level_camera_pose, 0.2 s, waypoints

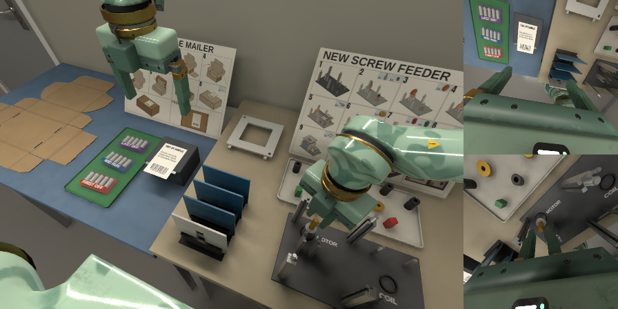R 177 431 199, 0 100 1, 61 1 -79, 22. L -138 249 343, 0 100 0, 92 0 -39, 110. Base. Camera 1383, 0 76 65, 100 0 0
R544608300500600501561501421022 L465562336500600500592500461110 B500500500

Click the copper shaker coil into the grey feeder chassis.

R546593301500600500561500421025
